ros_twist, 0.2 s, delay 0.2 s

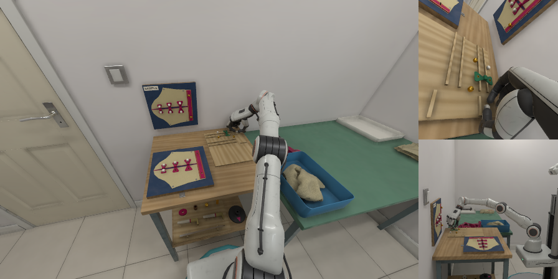R 778 -246 9, 14 -8 -99, 51 86 0, 4, tips 24 49 155, 25 86 157, 9 62 105, -14 57 94, -30 55 85. Base. Head -14 37. Camera 27 135 553, 78 -19 -60, -24 -97 0

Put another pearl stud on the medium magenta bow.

twist: {linear: {x: 0.000, y: 0.000, z: 0.000}, angular: {x: 0.00, y: 0.00, z: 0.00}}
gripper: {position: 0.000}
thumb: {thumb_x: 0.001, thumb_y: 0.011, thumb_z: 0.000}
index: {index_x: 0.000, index_y: -0.017, index_z: 0.001}
middle: {middle_x: 0.000, middle_y: 0.000, middle_z: 0.000}
ring: {ring_x: 0.000, ring_y: 0.000, ring_z: 0.000}
little: {little_x: 0.000, little_y: 0.000, little_z: 0.000}
cmd_vel: {linear: {x: 0.000, y: 0.000}, angular: {z: 0.00}}
head: {pan: 0.00, tilt: 0.00}
